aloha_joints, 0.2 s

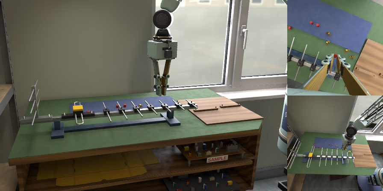R joints 27 39 116 0 25 48, 643 -309 919, 1 0 -100, -96 -26 -1, 14. Torso joints 157. Base. Camera 1046 933 1293, -23 -93 -29, -97 24 0
[0.467, 0.676, 2.024, -0.001, 0.435, 0.839, 0.08, 0.157, 0.000, 0.000, 0.000]

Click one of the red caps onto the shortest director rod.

[0.455, 0.627, 2.126, 0.005, 0.390, 0.837, 0.00, 0.157, 0.000, 0.000, 0.000]
